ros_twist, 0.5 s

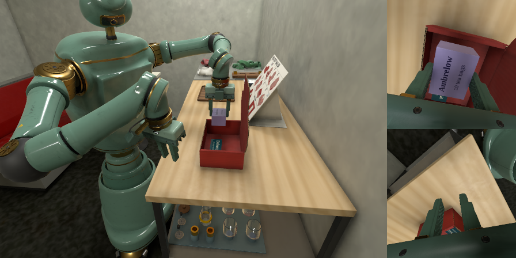R 475 -201 942, 0 20 -98, -100 2 0, 26. L 491 133 933, -1 1 -100, 94 33 -1, 56. Base. Camera 776 -584 1300, -43 75 -50, 88 48 -4

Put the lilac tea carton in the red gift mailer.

right_twist: {linear: {x: 0.000, y: 0.000, z: 0.000}, angular: {x: 0.00, y: 0.00, z: 0.00}}
right_gripper: {position: 0.026}
left_twist: {linear: {x: 0.003, y: -0.008, z: -0.135}, angular: {x: 0.00, y: 0.00, z: 0.00}}
left_gripper: {position: 0.047}
cmd_vel: {linear: {x: 0.000, y: 0.000}, angular: {z: 0.000}}
